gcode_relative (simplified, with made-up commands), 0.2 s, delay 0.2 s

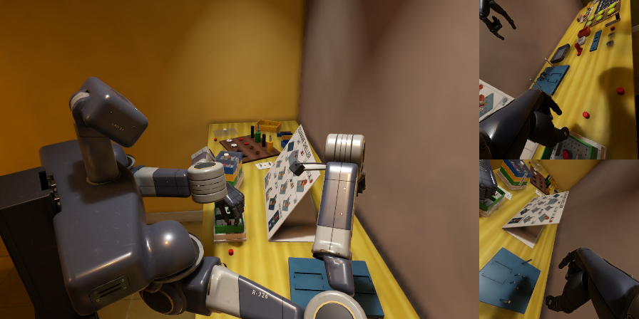R 532 -245 322, 16 -18 -97, 72 69 -1, 39, tips 15 9 124, 15 84 125, 6 43 74, -10 40 66, -22 39 60. L 404 104 106, 3 -10 -99, -27 96 -11, 15, tips 15 -26 125, 15 -68 126, 6 -43 74, -10 -40 66, -22 -40 59. Base. Camera -37 -644 795, 48 75 -46, 84 -55 -2

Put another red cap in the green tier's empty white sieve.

T1 G91 G1 X0.2 Y0.3 Z0.0 A0.0 B0.0 C0.0 S39.1
T2 G91 G1 X-10.8 Y-15.0 Z-26.0 A-0.9 B-0.1 C-2.6 S15.3
